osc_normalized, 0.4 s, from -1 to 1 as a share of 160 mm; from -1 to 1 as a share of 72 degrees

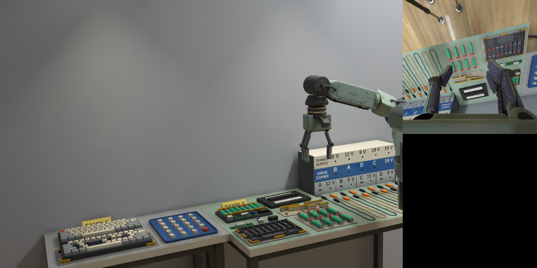R 547 85 1063, 1 0 -100, 47 88 0, 73. Camera -548 1328 1453, 81 -56 -18, -58 -82 -6

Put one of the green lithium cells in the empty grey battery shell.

[-0.056, -0.208, -0.438, 0.003, -0.001, -0.482, -0.14]
